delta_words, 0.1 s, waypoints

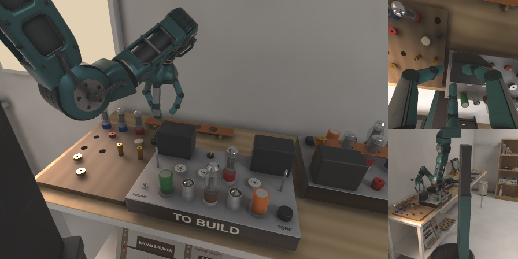R -86 311 605, 0 100 0, 80 0 -60, 43, tips 0 -30 152, 25 15 153, -26 15 152. Base. Camera 497, 1 52 85, 100 -2 0

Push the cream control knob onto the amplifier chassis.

R left 36 down 26 away 29 ccw 14 close 1i500500500m500500500 B500500500
